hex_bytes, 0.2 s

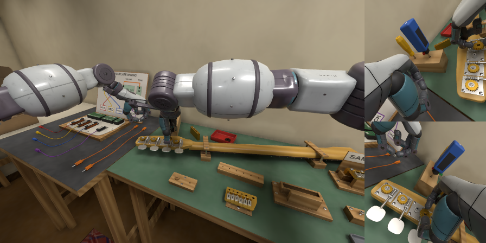R -52 321 499, 1 100 -3, 11 2 99, 10, tips 24 36 134, 27 77 136, 9 56 79. L -211 304 630, 1 100 0, -82 1 -57, 0, tips 23 -47 134, 28 -68 135, 9 -55 84. Base. Head -1 26. Camera 401, 0 44 90, 100 0 0

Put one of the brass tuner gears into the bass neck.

82384481B800800800FFF7FF80E7F08007F37FA800800800800800800800800800FEF800800800800800800800800800800800800800800
